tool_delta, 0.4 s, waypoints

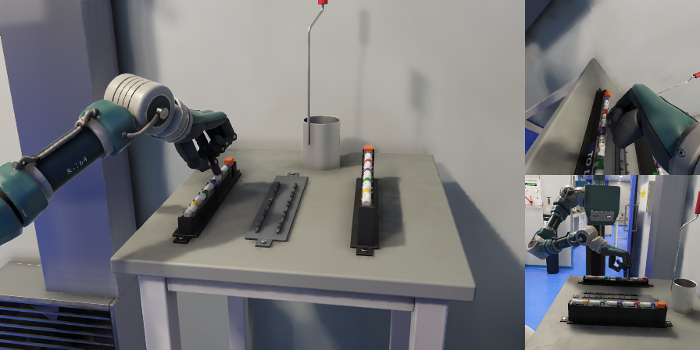R -85 288 860, 40 89 24, 18 -33 93, 0, tips 21 44 81, 17 49 125, 6 44 75, -10 40 66, -22 38 60. Base. Camera 1214, -1 33 94, 100 3 0

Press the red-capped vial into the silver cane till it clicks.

R511491520500500499500t500500500i500500500m500500500r500500500l500500501 B500500499
